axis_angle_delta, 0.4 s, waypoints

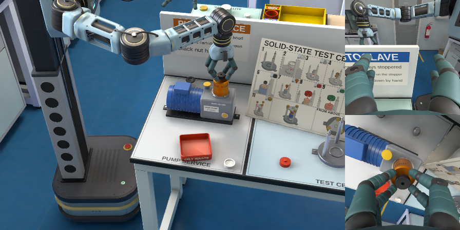R 593 -248 997, 0 0 -100, 98 20 0, 22, tips 18 -19 131, 19 19 131, -19 20 131, -19 -19 131. L 441 110 1093, -22 -97 -11, -98 22 -1, 112, tips 19 66 131, 19 -66 131, -19 -66 131, -19 66 131. Base. Camera 503 -1635 2050, -5 74 -67, 100 3 -5

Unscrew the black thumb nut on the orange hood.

right position: 0.0 -0.1 0.1; rotation: 0.00 0.00 -1.00 23.2; gripper: 2.2; thumb: 0.0 0.1 0.0; index: 0.0 0.1 0.0; middle: 0.0 0.0 0.0; ring: 0.0 0.1 0.0
left position: 0.0 0.0 0.0; rotation: 0.73 -0.68 -0.07 0.1
base: 0.0 0.0 0.0
